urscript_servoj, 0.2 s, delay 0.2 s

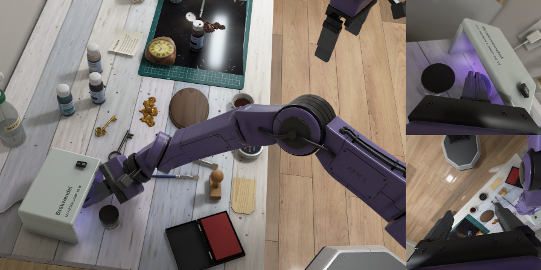R joints 143 -2 71 66 105 120 -158, 417 76 402, 0 0 -100, 0 100 0, 94. L joints 102 -1 -24 63 -61 -34 -18, 673 522 33, 39 76 -52, 90 -18 41, 3. Torso joints 665. Camera 173 791 1024, 36 -48 -80, -74 -67 7
servoj([2.4975, -0.0336, 1.2467, 1.1563, 1.8303, 2.0898, -2.7600]) # right
rq_move(0) # right
servoj([1.7860, -0.0194, -0.4175, 1.0931, -1.0714, -0.5923, -0.3088]) # left
rq_move(247) # left
set_torso([0.665])

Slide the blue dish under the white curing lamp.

servoj([1.7926, -0.0207, -0.4277, 1.1099, -1.1034, -0.5562, -0.2982]) # left
rq_move(217) # left
